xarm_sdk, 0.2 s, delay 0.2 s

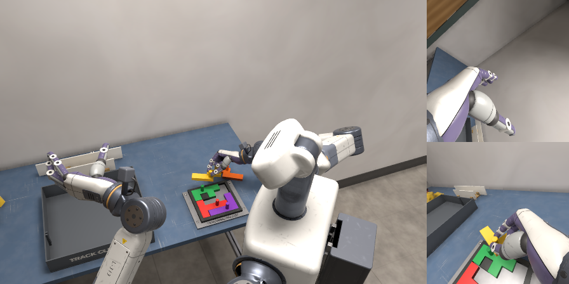R 411 -408 116, 44 64 -63, 84 -55 3, 2, tips 15 36 125, 15 60 126, 6 44 66, -10 41 59, -22 41 53. L 514 145 634, 67 -74 7, -74 -67 1, 96, tips 15 12 123, 21 -106 124, 4 -106 125, -13 -107 122, -28 -104 102. Camera 7 624 1220, 28 -71 -65, -92 -39 3
right.set_servo_cartesian([411.4, -407.9, 116.0, 177.6, -50.6, 58.7])
right.set_gripper_position(14)
right.move_thumb(15.3, 35.7, 124.6)
right.move_index(15.5, 60.3, 125.6)
right.move_middle(6.2, 44.2, 65.8)
right.move_ring(-9.8, 40.9, 58.8)
right.move_little(-21.5, 40.5, 53.2)
left.set_servo_cartesian([513.9, 145.4, 634.1, 9.5, -85.9, 122.4])
left.set_gripper_position(850)
left.move_thumb(15.0, 12.0, 123.1)
left.move_index(21.1, -105.6, 124.2)
left.move_middle(4.0, -106.2, 125.3)
left.move_ring(-12.6, -106.9, 121.5)
left.move_little(-28.2, -104.4, 102.2)

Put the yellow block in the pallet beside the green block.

right.set_servo_cartesian([388.2, -396.7, 115.4, 177.2, -50.3, 67.1])
right.set_gripper_position(0)
right.move_thumb(15.3, 42.6, 122.7)
right.move_index(16.5, 53.0, 123.5)
right.move_middle(6.1, 44.1, 65.6)
right.move_ring(-9.9, 40.6, 59.0)
right.move_little(-21.0, 40.1, 53.8)
left.set_servo_cartesian([513.7, 145.4, 634.3, 9.6, -85.9, 122.4])
